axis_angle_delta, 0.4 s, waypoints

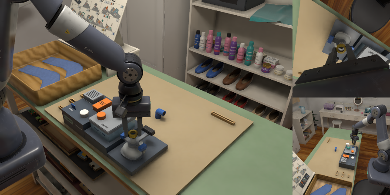R 381 -266 121, -1 -1 -100, -73 68 0, 31. Base. Camera -69 -800 716, 58 60 -56, 71 -70 -2

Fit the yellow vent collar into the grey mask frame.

position: 0.2 0.1 -0.2; rotation: 0.32 -0.06 -0.94 0.6; gripper: 2.6
base: 0.0 0.0 0.0
